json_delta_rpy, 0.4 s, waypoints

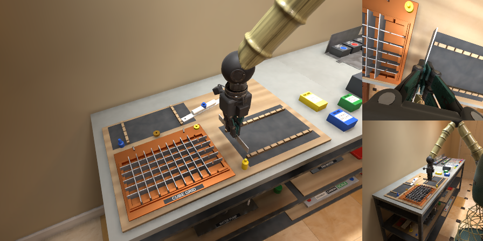R 622 -233 959, 0 -1 -100, -37 -93 1, 1. Base. Camera 340 217 1490, 57 -47 -68, -69 -71 -9

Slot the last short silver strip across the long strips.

{"arm": {"position": {"x": 35.4, "y": 83.3, "z": -8.8}, "rotation": {"roll": 0.3, "pitch": -0.3, "yaw": 0.0}, "grip": 0.00}, "base": {"forward": 0.1, "left": 0.0, "turn_left": 0.0}}
